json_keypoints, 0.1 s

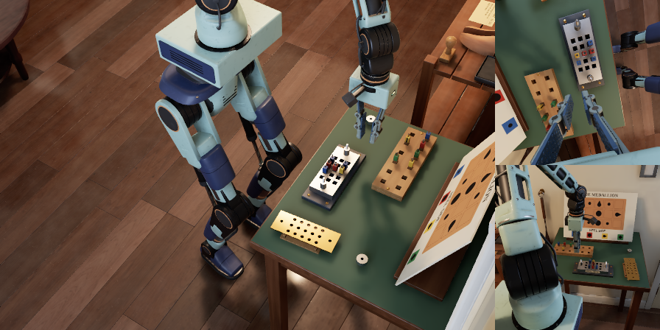R 470 18 98, 1 1 -100, -99 -11 -1, 22. Base. Camera 919 -888 1163, -45 47 -76, 77 63 -6
{"arm": {"points": [469.0, 17.4, 217.7, 490.5, 20.4, 97.9, 448.8, 15.9, 97.6]}, "base": [0.0, 0.0, 0.000]}

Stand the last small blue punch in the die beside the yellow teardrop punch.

{"arm": {"points": [499.8, 61.2, 217.7, 521.3, 64.3, 97.9, 479.6, 59.7, 97.6]}, "base": [-0.1, 0.1, 0.000]}
